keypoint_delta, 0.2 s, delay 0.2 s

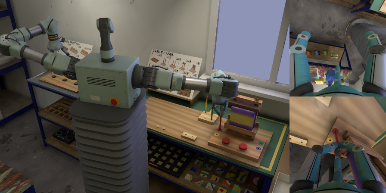R 434 970 1439, 13 99 -8, 83 -16 -53, 3, tips 0 -8 146, 9 5 146, -9 6 146. L -562 690 1646, 0 100 0, 99 0 17, 142, tips 0 82 147, 71 -41 147, -71 -41 147. Base. Camera 1131, -1 50 86, 100 3 0

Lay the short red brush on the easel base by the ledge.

R502511497505499498497501502t500509495i485494492m515493491 L500500500 B500500500
